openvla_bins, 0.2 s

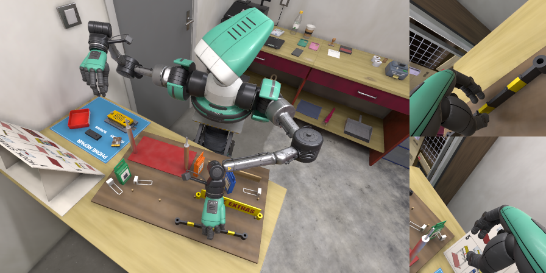R -368 -165 749, -7 87 48, 6 49 -87, 30, tips 14 25 124, 24 69 125, 6 70 125, -10 40 66, -22 39 59. L 22 322 735, 11 74 67, 19 -68 71, 24, tips 15 -27 124, 24 -66 126, 7 -66 125, -9 -40 66, -22 -39 59. Base. Camera 808, 8 -65 -75

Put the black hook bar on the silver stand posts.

128 128 128 128 128 128 79 128 128 128 128 128 128 128 128 128 128 128 128 128 128 128 127 133 135 128 128 128 65 128 128 128 128 128 128 128 128 128 128 128 128 128 128 128 128 128 128
